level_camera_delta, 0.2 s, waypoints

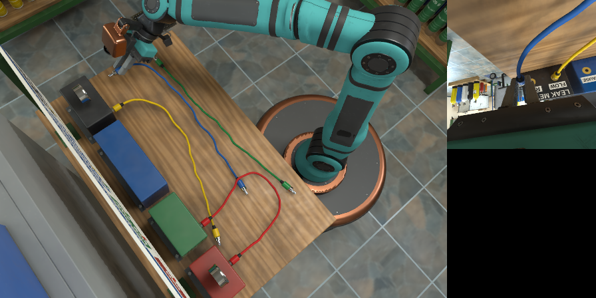R -226 928 558, -57 70 -43, 60 0 -80, 15. Camera 990, 7 94 32, 100 -8 0

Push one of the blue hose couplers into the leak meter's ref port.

R480509466500496500485
